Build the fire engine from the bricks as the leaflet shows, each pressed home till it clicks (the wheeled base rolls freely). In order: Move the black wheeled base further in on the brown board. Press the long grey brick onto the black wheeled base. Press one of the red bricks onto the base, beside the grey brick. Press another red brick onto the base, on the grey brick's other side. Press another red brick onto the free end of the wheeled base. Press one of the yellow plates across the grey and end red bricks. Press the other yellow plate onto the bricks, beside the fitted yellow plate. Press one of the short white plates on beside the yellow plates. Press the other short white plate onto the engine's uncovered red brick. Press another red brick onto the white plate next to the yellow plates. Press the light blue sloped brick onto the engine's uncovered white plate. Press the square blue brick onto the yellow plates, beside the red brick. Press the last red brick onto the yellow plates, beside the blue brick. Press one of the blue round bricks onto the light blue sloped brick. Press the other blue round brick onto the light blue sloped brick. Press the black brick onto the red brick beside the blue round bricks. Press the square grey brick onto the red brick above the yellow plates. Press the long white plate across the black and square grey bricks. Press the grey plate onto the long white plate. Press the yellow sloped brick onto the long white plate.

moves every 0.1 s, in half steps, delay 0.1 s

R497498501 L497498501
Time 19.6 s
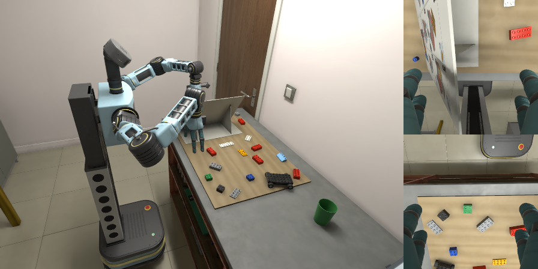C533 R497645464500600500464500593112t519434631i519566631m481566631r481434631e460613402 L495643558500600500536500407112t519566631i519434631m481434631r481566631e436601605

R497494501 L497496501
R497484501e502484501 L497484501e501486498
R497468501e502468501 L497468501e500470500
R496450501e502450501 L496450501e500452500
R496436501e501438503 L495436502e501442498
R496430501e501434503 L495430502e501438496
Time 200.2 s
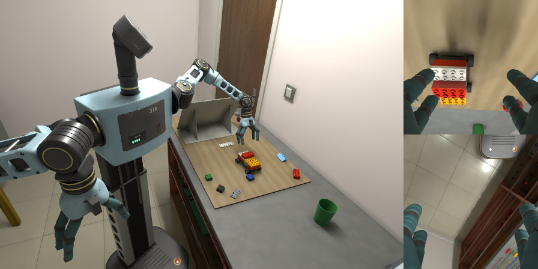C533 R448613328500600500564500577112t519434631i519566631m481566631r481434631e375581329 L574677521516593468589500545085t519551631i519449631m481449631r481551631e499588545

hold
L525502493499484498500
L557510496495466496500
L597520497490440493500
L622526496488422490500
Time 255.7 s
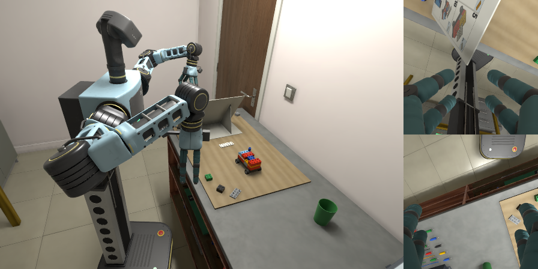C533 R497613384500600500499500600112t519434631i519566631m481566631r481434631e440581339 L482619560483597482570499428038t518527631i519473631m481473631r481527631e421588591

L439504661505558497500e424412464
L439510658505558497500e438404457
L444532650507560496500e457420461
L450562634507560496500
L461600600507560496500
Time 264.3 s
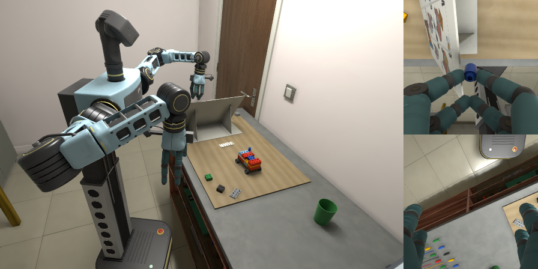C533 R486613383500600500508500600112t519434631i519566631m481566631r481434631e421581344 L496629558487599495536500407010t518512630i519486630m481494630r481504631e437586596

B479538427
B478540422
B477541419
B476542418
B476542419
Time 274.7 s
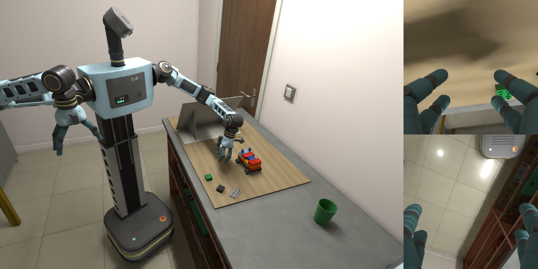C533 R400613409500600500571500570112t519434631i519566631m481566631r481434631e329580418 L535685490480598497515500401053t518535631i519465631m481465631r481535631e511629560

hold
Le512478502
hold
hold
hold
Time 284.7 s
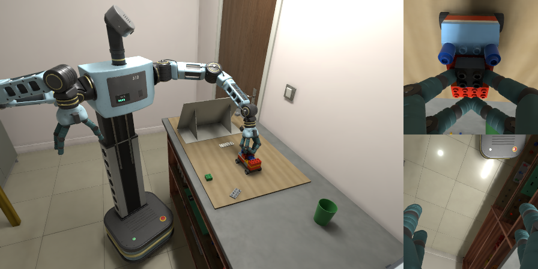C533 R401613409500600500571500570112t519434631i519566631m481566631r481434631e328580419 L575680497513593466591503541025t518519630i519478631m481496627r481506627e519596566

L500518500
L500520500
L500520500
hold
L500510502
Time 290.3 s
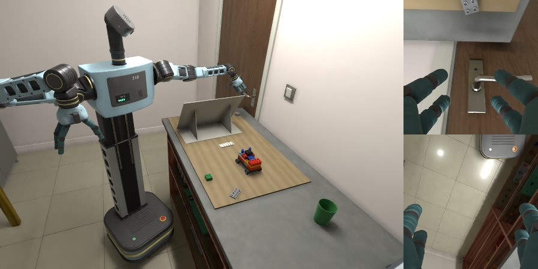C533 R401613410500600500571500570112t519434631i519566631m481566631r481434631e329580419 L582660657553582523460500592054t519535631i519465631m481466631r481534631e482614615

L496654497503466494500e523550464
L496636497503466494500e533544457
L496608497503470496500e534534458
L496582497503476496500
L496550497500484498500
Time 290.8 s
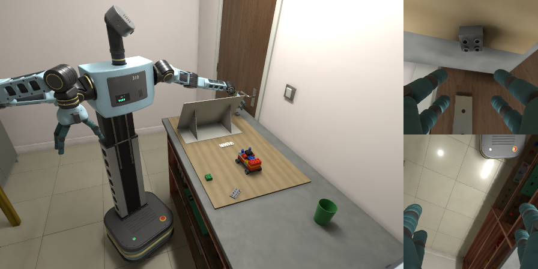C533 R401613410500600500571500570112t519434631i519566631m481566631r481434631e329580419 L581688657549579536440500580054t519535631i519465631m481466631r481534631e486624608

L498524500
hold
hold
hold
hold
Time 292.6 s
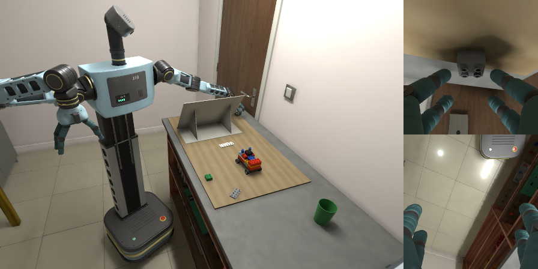C533 R401613410500600500571500570112t519434631i519566631m481566631r481434631e329580419 L581696657548579539437500577045t519530631i519469631m481469631r481530631e490627603

Lt500499500i500501500m500501500r500499500
Lt500493499i500510498m500509498r500491498
Lt500501501i500498501m500498501r500502501
hold
Li500496501
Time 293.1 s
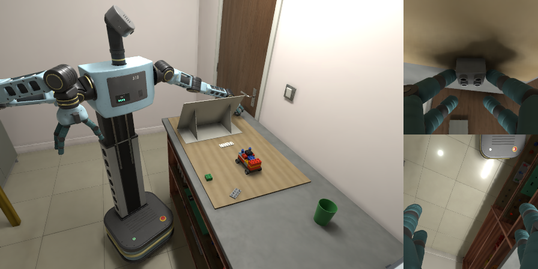C533 R401613409500600500571500570112t519434631i519566631m481566631r481434631e329580419 L580699657547579539437499578034t519526631i519475630m481475630r481525630e492628601

Lt500494500i500506500m500505500r500495500
Lt500496499i500504499m500504499r500496499
Lt500489497i500518495m500517495r500483495
L498498502498500498500t500495500i500505500m500504500r500496500
Lt500501501i500499501m500502501r500498501
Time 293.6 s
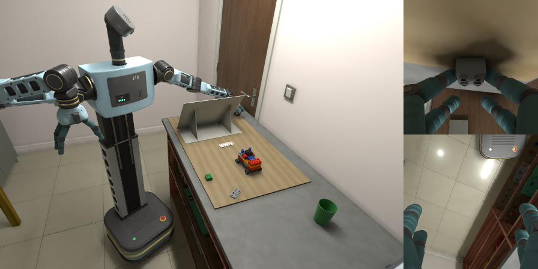C533 R401613409500600500571500570112t519434631i519566631m481566631r481434631e329580419 L581699657547579539437500578027t519522630i519479630m481482629r481518629e492628601

Lm500500503r500500503
L498496500500500500500m500502501
L498490500t500496499i500506498m500503499r500497499
L498480500t500485495i500523492m500518492r500482492
L498464500t500475489i500536482m500531482r500469482
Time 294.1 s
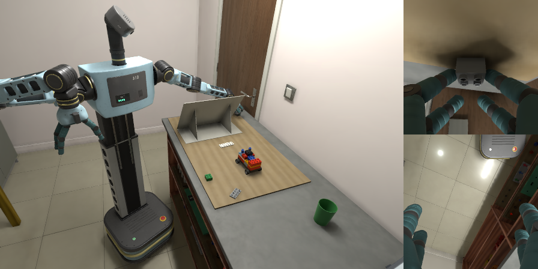C533 R401613409500600500571500570112t519434631i519566631m481566631r481434631e329580419 L581699657548579539437500578028t519522631i519478631m481484630r481516631e491628601

L494450499500502500500t500472487i500540477m500533479r500466478
L483434493498514502500m500524484r500476484
L468420484497530504500i500540476
L450408474495552507500e400480567
L437400468494566511500e397478560
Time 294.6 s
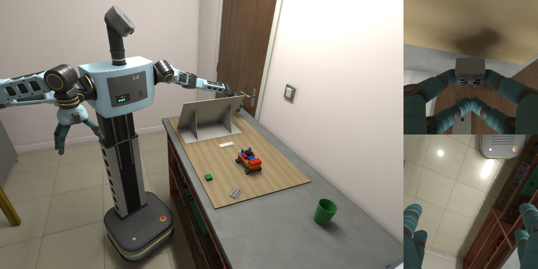C533 R402613409500600500571500570112t519434631i519566631m481566631r481434631e329580418 L579690656549580536441500581025t519520630i519479631m481495626r481505626e483625609

L437406468496568511500e410478546
L444420471498560510500e431482532
L463448479499542506500
L480472488
hold
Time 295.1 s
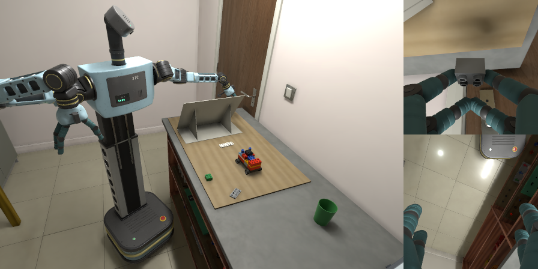C533 R401613410500600500571500570112t519434631i519566631m481566631r481434631e329580419 L568673649553584512478500598025t519520630i519479631m481495626r481505626e467621618

hold
hold
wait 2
R498490500e500490500 L498490500e500490500
R498476500e500476500 L498474500e500474500
R498456500e500458500 L498454500e500458500
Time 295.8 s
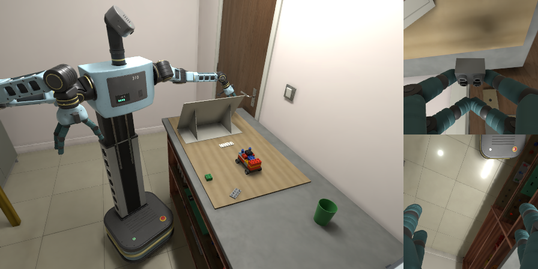C533 R401613410500600500571500570112t519434631i519566631m481566631r481434631e329580419 L568673649553584511480500598025t519520630i519479631m481495626r481505626e466621618

R498440500e502444500 L498438500e498444502
R496436499e502440500 L498434500e498442502
R496436499e502442500 L498436500e500442502
R496442499e500446500 L498440500e500446500
R498446500e500446500 L498444500e500446500
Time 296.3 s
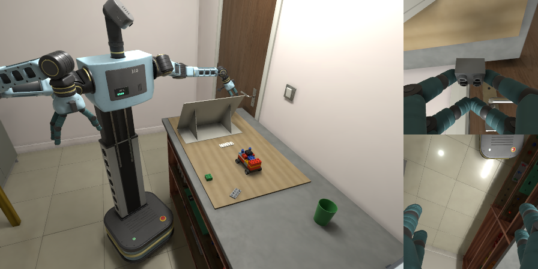C533 R401603409500600500571500570112t519434631i519566631m481566631r481434631e329570419 L568663649553584511480500598025t519520630i519479631m481495626r481505626e466611619

R498450500e500448500 L498448500e500446500
R498460500e498452500 L498458500e500450498
R498474500e498466500 L498472500e501466496
Le500480498
hold
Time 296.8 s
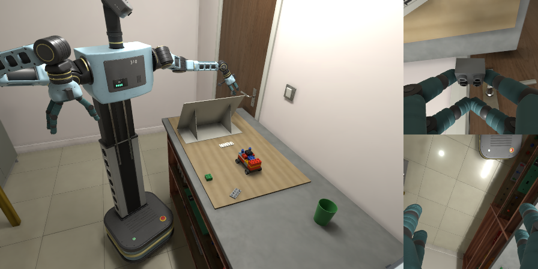C533 R401593409500600500571500570112t519434631i519566631m481566631r481434631e329560418 L568653649553584511480500598025t519520630i519479631m481495626r481505626e466602619

hold
hold
B501500501
B506496505
B515489512
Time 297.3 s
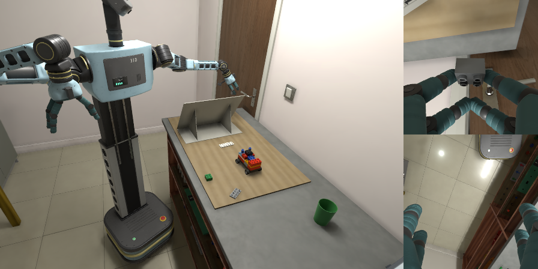C533 R402592409500600500571500571112t519434631i519566631m481566631r481434631e329560418 L568652649553584511480500598025t519520630i519479631m481495626r481505626e466601618

B526481521
B535475528
B543470534
B550465539
B554463543
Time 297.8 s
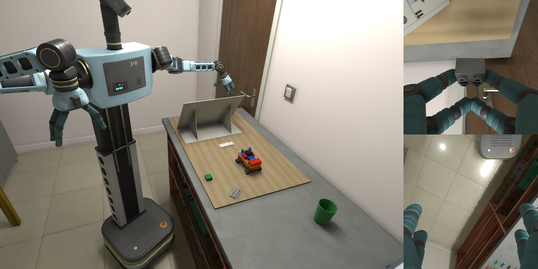C533 R416592390500600500564500577112t519434631i519566631m481566631r481434631e341560396 L559652644552584516471500596025t519520630i519479631m481495626r481505626e462601607

B555462544
B554463543
B552464541
B548468538
B541472532
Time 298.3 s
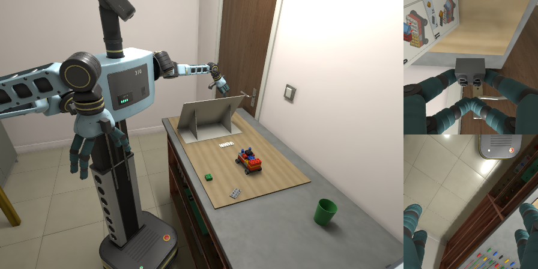C533 R445593362500600500551500586112t519434631i519566631m481566631r481434631e369559356 L547652634549584523457500590025t519520630i519479631m481495626r481505626e456601583

R496498505 B532478525
B521484518
B511492510
hold
hold
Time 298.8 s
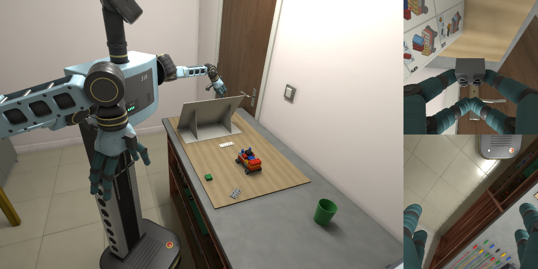C533 R459593350500600500545500589112t519434631i519566631m481566631r481434631e387560337 L542652629547584527451500587025t519520630i519479631m481495626r481505626e455601570

hold
hold
hold
hold
hold
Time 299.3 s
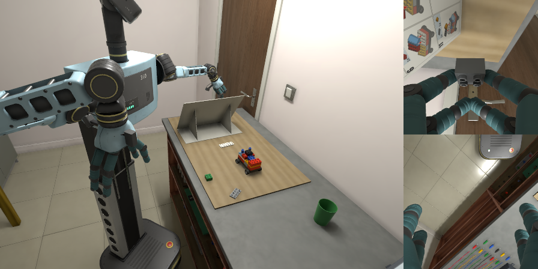C533 R459592351500600500545500589112t519434631i519566631m481566631r481434631e387560337 L542653630547584527451500587025t519520630i519479631m481495626r481505626e455601570

hold
hold
hold
hold
hold
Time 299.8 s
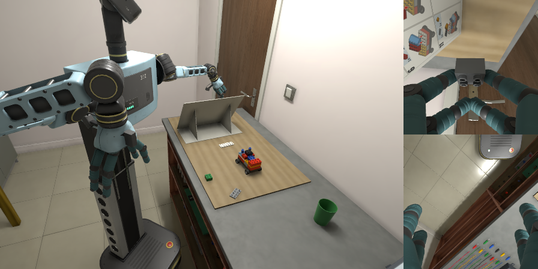C533 R458592351500600500545500589112t519434631i519566631m481566631r481434631e387560337 L542652630547584527451500587025t519520630i519479631m481495626r481505626e455601570

L499466497500506500500
L498430499500512500500t500475489i500541475
L498390495501522498500
L500366484501528498500e491466511
L508366452501534498500e491474509
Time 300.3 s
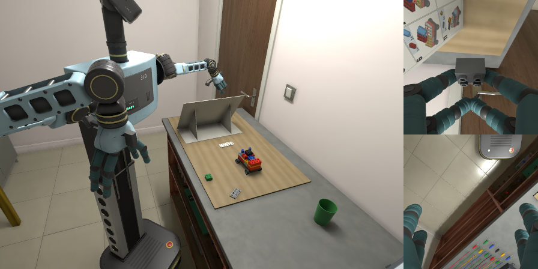C533 R459592351500600500545500589112t519434631i519566631m481566631r481434631e387560337 L542642630549584523457500590025t519520630i519479631m481495626r481505626e454598571

L518380418501536498500
L528416383501536498500
L534450359501536498500
L539476343499536497500e482510495
L540492337499538497500e489514494
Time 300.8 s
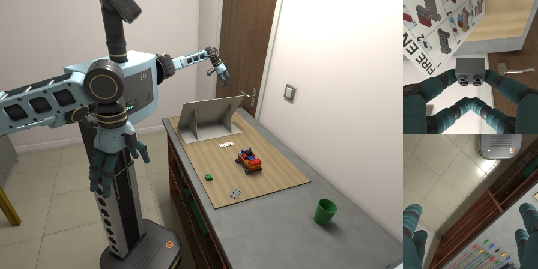C533 R458592351500600500545500589112t519434631i519566631m481566631r481434631e387560337 L547623612554583512479499598025t519520630i519479631m481495626r481505626e451594572

L541498335499538497500e498514495
L541500335499538497500e508510498
L541500335498538499500
L541500335496538498500
L541500335496538498500e536494506
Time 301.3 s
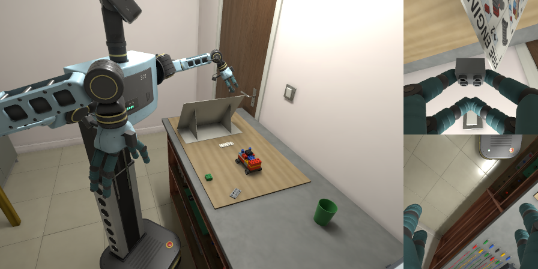C533 R459592351500600500545500589112t519434631i519566631m481566631r481434631e387560337 L555623583556583501501499600025t519520630i519479631m481495626r481505626e450596571

L541500335497538496500e543494505
L541500335497538496500e554490505
L541500335499538497500e565482506
L541500335498536499500e575478505
L541500335498536499500e586472502
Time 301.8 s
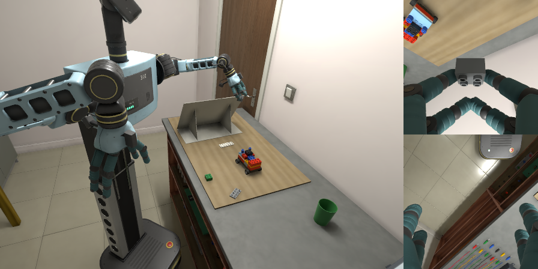C533 R459592351500600500545500589112t519434631i519566631m481566631r481434631e387560337 L564623548556582485527499596025t519520630i519479631m481495626r481505626e459594572

L541498335496536498500e593468497
L541498335496538498500
L541498335496538498500
L538498336497538496500
L540502337497536496500
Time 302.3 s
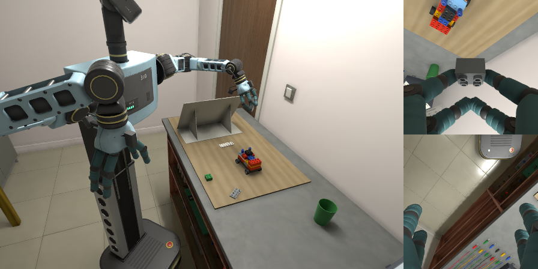C533 R459593351500600500545500589112t519434631i519566631m481566631r481434631e387560337 L572623520551581473548500588025t519520630i519479631m481495626r481505626e477587572

L538512340497536496500
L536542353496536498500
L529574372496538498500
L521614409496538498500
L512640445496536498500e566500447
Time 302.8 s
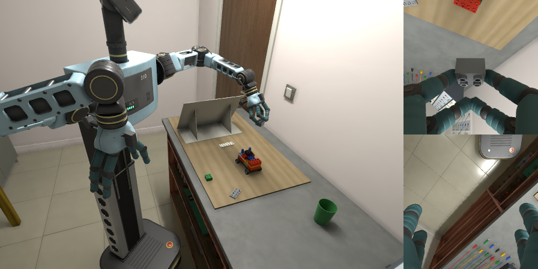C533 R459593351500600500545500589112t519434631i519566631m481566631r481434631e387560337 L580630487543581459569500572025t519520630i519479631m481495626r481505626e499574563

L505658478496536498500
L500662496497536496500
L501652503497534496500
L502636505497534496500
L502612505499528497500
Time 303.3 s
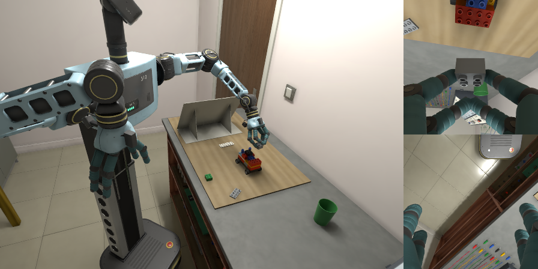C533 R459592351500600500545500589112t519434631i519566631m481566631r481434631e387560337 L581659482531579448585501553025t519520630i519479631m481495626r481505626e510576553

L500586504499524497500
L498554504
L496528503499508497500
L497510501
hold
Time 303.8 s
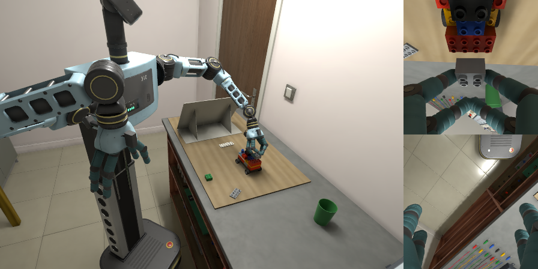C533 R459593351500600500545500589112t519434631i519566631m481566631r481434631e387560337 L581673482525579444591500541025t519520630i519479631m481495626r481505626e514585547

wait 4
L499498502
hold
hold
hold
L495510504499502502500
L493522508496504503500
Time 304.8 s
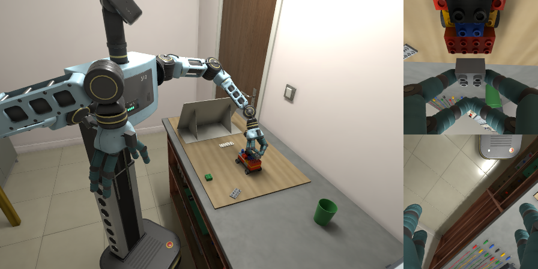C533 R459593351500600500545500589112t519434631i519566631m481566631r481434631e387560337 L581673483525579444591500541025t519520630i519479631m481495626r481505626e514585547

L493530508
L494530506
L496522503
L497514501
L497508501
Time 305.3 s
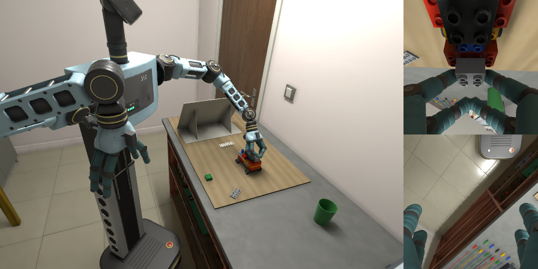C533 R459592351500600500545500589112t519434631i519566631m481566631r481434631e387560337 L581678484523578442592502539025t519520630i519479631m481495626r481505626e514589546

L497506501
L497510501
L498514499
L500518500
L501522498
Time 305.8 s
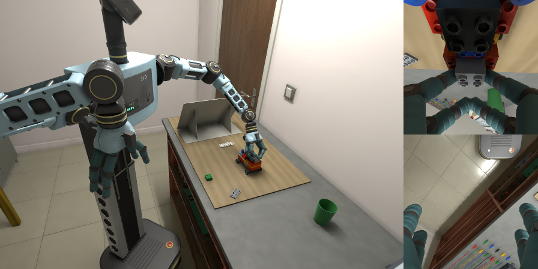C533 R458592351500600500545500589112t519434631i519566631m481566631r481434631e387560337 L581680483523578442592501539024t519520630i519479631m481495626r481505626e515590545

hold
hold
L499512502
L498508504t500473487i500540477
L497504505
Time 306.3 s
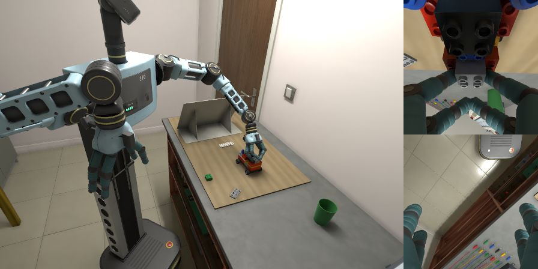C533 R458593350500600500545500589112t519434631i519566631m481566631r481434631e387560337 L581680483524578442592501539024t518520630i519479631m481495626r481505626e515591544

L497502505
L496500503
hold
hold
hold
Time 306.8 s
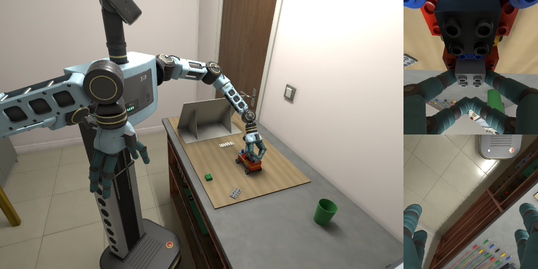C533 R459593351500600500545500589112t519434631i519566631m481566631r481434631e387560337 L581680483523578442592502539024t518520630i519479631m481495626r481505626e515590545

hold
L497500501t500486495i500522491m500513493r500487493
Lt499500500i500499500m500499500r500499500
L497496501t500502500i500498500m500498500r500502500
L498492499t500504500i500496500m500496500r500504500
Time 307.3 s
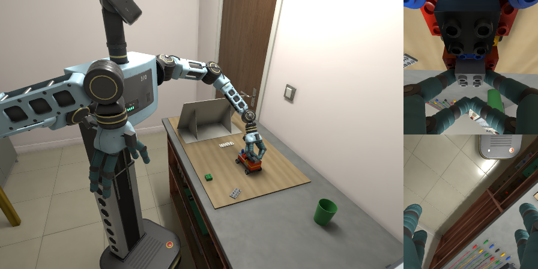C533 R459593351500600500545500589112t519434631i519566631m481566631r481434631e387560337 L581680484523578442592502539027t518521630i519477631m481494627r481506627e515590545

L498480499t501507500i500493500m500487502r500514502
L498468504t501509500i500493500m500484503r500516503
L489462524t500504501i500497500m500484504r500516504
L481464542m500489503r500511503
L480476541t500498501i500501500m500493502r500507502
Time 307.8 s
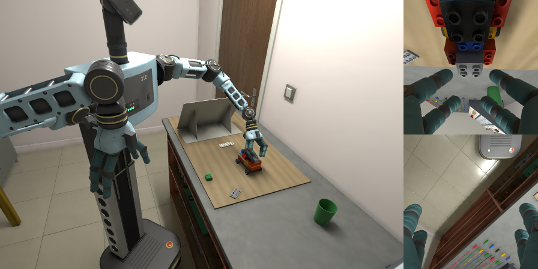C533 R459593351500600500545500589112t519434631i519566631m481566631r481434631e387560337 L580676485524578442592501539042t519529631i519471631m481478630r481522630e514588547

hold
hold
hold
L498498499m500499500r500501500
hold
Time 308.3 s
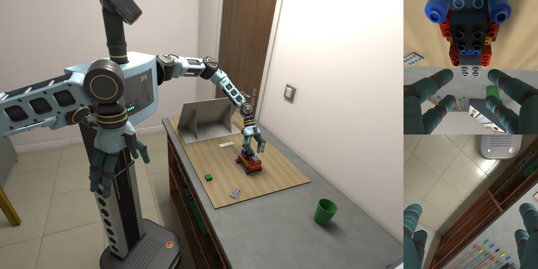C533 R459592351500600500545500589112t519434631i519566631m481566631r481434631e387560337 L578674489523578442592501539040t519528631i519472631m481473631r481527631e511586551

Lt500501500m500499500r500501500
Lt500506501i500495501m500494501r500506501
Lt500518503i500483503m500482503r500518503
Lt500529502i500470502m500470502r500531502
Lt500529499i500467499m500469499r500533499
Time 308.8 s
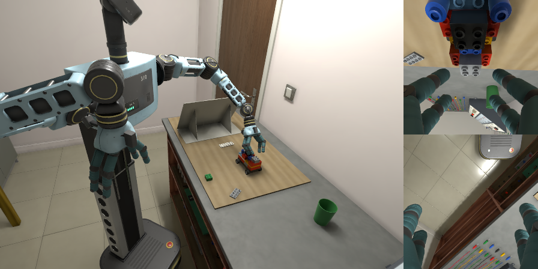C533 R459592351500600500545500589112t519434631i519566631m481566631r481434631e387560337 L578674489523578442592501539050t519534633i519467632m481468632r481532632e511586551

Lt500523497m500475497r500525497
Li500486497
hold
hold
L485498528504514500500t500494500i500506500m500506500r500495500
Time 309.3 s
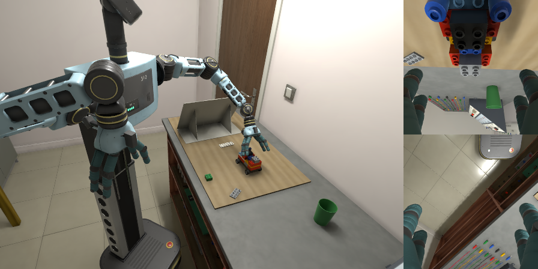C533 R459593351500600500545500589112t519434631i519566631m481566631r481434631e387560337 L578674489523578442592502539112t519566631i519435631m481435631r481565631e511586551

L471496557513528501500t500488500i500512500m500512500r500488500
L454494596521548503500m500512500
L441492618528562504500t500489499i500511499m500511499r500490499
L434492637532572504500t500489500i500511500m500511500r500490500
L428492643536578501500t500489496i500511497m500511496r500489498
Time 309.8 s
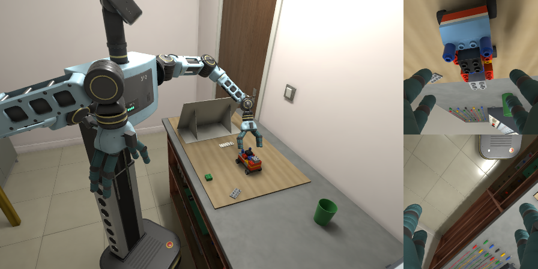C533 R459593351500600500545500589112t519434631i519566631m481566631r481434631e387560337 L571673503509584447599499515088t519552631i519448631m481448631r481553631e508584555

L426492646535580499500t500488489i500512491m500512490r500489493
L424494645537580495500t500485484i500514486m500515485r500488488
L424502645536580493500t500485485i500516484m500516484r500484483
L424518641535580487500t500494496i500507496m500506497r500490495
L434552624534580484500t500494498i500512496m500512496r500486495
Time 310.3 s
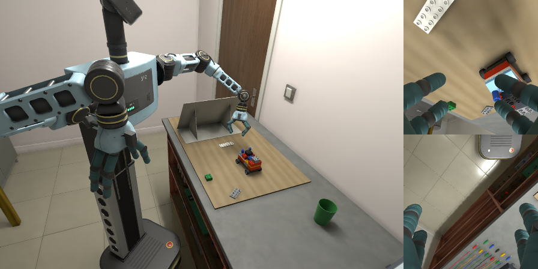C533 R459592351500600500545500589112t519434631i519566631m481566631r481434631e387560337 L557673532489595469593499463047t519531615i519468618m481468617r481534619e500580562

L446588598531580481500t500498497i500503495m500503496r500496494
L462612564529580480500i500502494r500498494e522514485
L479620534527578476500i500499495r500501495
L489606512520568477500t500495497i500507497m500507496r500494497
L494586503514556478500t500499500i500500499m500499500r500501500
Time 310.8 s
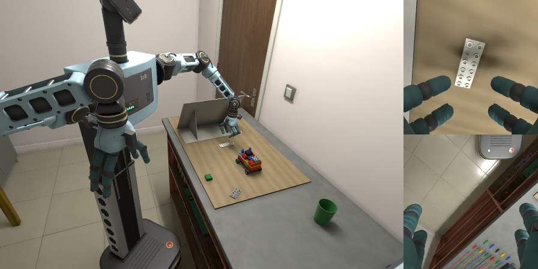C533 R459592351500600500545500589112t519434631i519566631m481566631r481434631e387560337 L549691548492600494561500421039t519528612i519472613m481473613r481528613e499581562

L494554499509538484500t500501501m500499500r500501500
Lt500503501
Lr500501499
L498502499
hold
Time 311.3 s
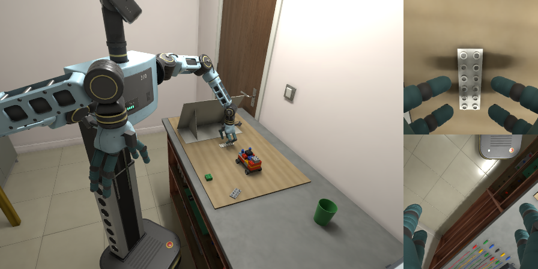C533 R458592351500600500545500589112t519434631i519566631m481566631r481434631e387560337 L548700548500600500543500410039t518528612i519473612m481473612r481528612e502585559

hold
hold
hold
L496522503t500497498i500503498m500502498r500497498
L495542502
L495550502t500497498i500503498m500502498r500497498
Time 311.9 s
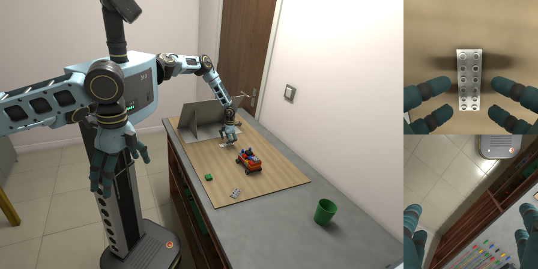C533 R459592351500600500545500589112t519434631i519566631m481566631r481434631e387560337 L549700548500600500543500410038t518527612i519473612m481473612r481527612e503585559

L496542500t500497498i500503498m500502498r500497498
L497526501t500497499i500503499m500503499r500497499
L497512501501500498500t500496499i500503499m500503499r500496499
Lt500495500i500505500m500504500r500495500
Lt500495500i500505500m500506500r500495500
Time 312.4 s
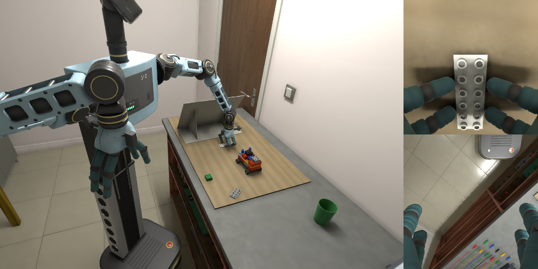C533 R459593351500600500545500589112t519434631i519566631m481566631r481434631e387560337 L548708548500600500544500410029t518522609i519477609m481476610r481523609e506590555

Lt500495500i500505500r500495500
Lt500500499i500501499m500501499r500499499
Lt500499499i500503498m500503498r500497498
Lt500499498i500504497m500504496r500497497
Lt500497499i500504498m500504497r500496498
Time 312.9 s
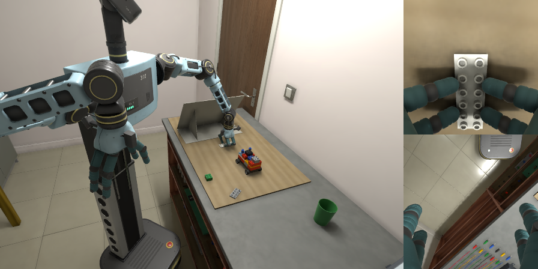C533 R459593351500600500545500589112t519434631i519566631m481566631r481434631e387560337 L548708548500600500543500410021t518518608i519481608m481480609r481518608e506589555

hold
L498496499m500503499
L498488499
L497480501
L497472501
L497462501
L498452499500498500500
